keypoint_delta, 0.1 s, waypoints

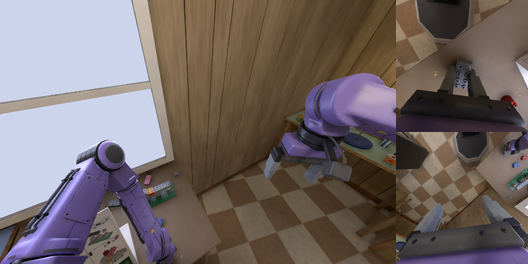R 242 305 207, 0 100 0, -99 0 13, 94. L -137 779 119, 0 100 0, -97 0 22, 31. Base. Camera 794, 0 61 79, 100 0 0

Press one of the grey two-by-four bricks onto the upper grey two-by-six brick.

R500500501 L500501500511499498489499503 B500500500
